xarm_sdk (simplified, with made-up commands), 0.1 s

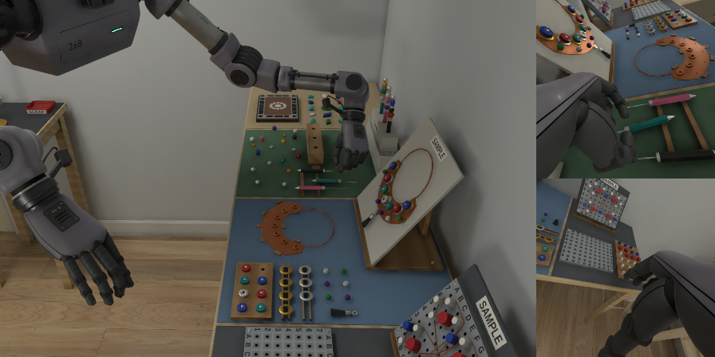R 430 -399 241, 0 0 -100, 100 0 0, 96, tips 15 -12 123, 26 105 124, 5 106 125, -16 106 122, -40 102 103. L 533 358 44, -27 -20 -94, -68 73 4, 8, tips 15 -30 108, 22 -63 110, 5 -43 75, -11 -40 66, -27 -38 60. Base. Camera 943 -739 777, -42 72 -55, 87 49 -1
right.set_servo_cartesian([430.4, -399.3, 241.4, -180.0, 0.0, 90.0])
right.set_gripper_position(850)
right.move_thumb(15.0, -12.0, 123.1)
right.move_index(25.9, 105.4, 124.4)
right.move_middle(5.0, 106.3, 125.3)
right.move_ring(-16.1, 106.2, 121.7)
right.move_little(-39.7, 102.0, 103.2)
left.set_servo_cartesian([533.5, 357.6, 43.7, 177.3, -19.5, -135.9])
left.set_gripper_position(72)
left.move_thumb(15.1, -30.0, 108.2)
left.move_index(22.3, -62.8, 109.6)
left.move_middle(5.0, -43.4, 74.6)
left.move_ring(-11.3, -40.3, 66.2)
left.move_little(-27.1, -37.8, 59.8)
base.move(0.0, 0.0, 0.0)

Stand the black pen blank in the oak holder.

right.set_servo_cartesian([430.2, -399.4, 241.4, -180.0, 0.0, 90.0])
left.set_servo_cartesian([504.2, 365.0, 45.7, 177.7, -19.2, -139.5])
left.move_thumb(15.5, -30.2, 108.1)
left.move_index(22.1, -63.0, 109.7)
left.move_middle(5.0, -43.5, 74.9)
left.move_ring(-11.4, -40.0, 65.4)
left.move_little(-27.1, -37.3, 59.6)
base.move(-0.1, 0.2, 0.0)
